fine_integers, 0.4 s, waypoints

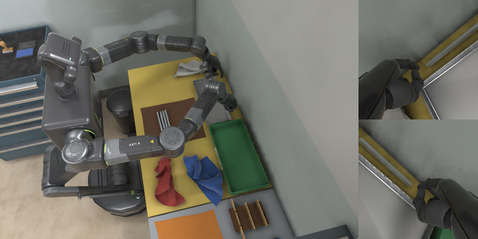R 669 -24 46, -17 -2 -98, 98 11 -17, 0, tips 33 78 95, 29 110 121, 5 40 64, -10 37 59, -22 37 55. L 673 207 46, -17 1 -99, -98 7 17, 0, tips 32 -78 95, 29 -110 122, 5 -40 64, -10 -38 58, -22 -38 55. Base. Camera 358 -621 1037, 7 51 -86, 97 -23 -6
66872,-2417,4646,-20180,-22481,1982,0,3274,7781,9460,2874,11014,12139,549,3990,6360,-1002,3726,5914,-2211,3729,5464,67272,20744,4597,20569,-22108,-1875,0,3240,-7798,9477,2891,-10984,12153,536,-4037,6439,-989,-3754,5843,-2192,-3767,5465,0,0,0

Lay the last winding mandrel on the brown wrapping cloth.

66952,-2040,3624,-20176,-22485,1991,0,3282,7840,9418,2874,11010,12142,544,4039,6407,-1005,3731,5894,-2193,3731,5464,67384,20362,3575,20651,-22006,-1868,0,3231,-7813,9458,2874,-10968,12171,533,-4021,6512,-997,-3758,5837,-2191,-3760,5490,11,0,1
